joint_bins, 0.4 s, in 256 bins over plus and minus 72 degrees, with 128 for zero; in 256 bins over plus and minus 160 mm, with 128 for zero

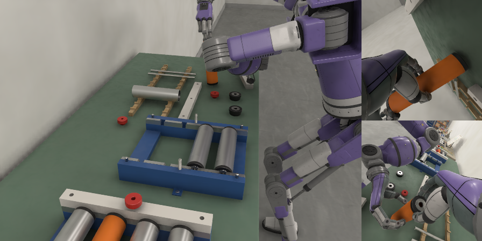R joints 137 54 -102 103 -46 65 133, 448 -119 1001, -14 6 -99, 1 100 6, 39, tips 15 19 124, 23 73 125, 6 74 124, -10 43 56. L joints 107 11 -119 128 -21 -84 15, 428 -114 903, 99 0 -16, 2 100 10, 42, tips 16 -18 125, 21 -74 125, 4 -74 125, -12 -74 121. Torso joints 372. Base. Camera 303 1131 1345, 18 -84 -51, -98 -21 1

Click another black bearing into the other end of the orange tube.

126 128 127 129 127 126 127 62 130 138 122 128 122 125 127 123 126 128 128 128 128 128 128 128 128 128 128 70 128 128 128 128 128 128 128 128 128 128 128 128 128 128 128 128
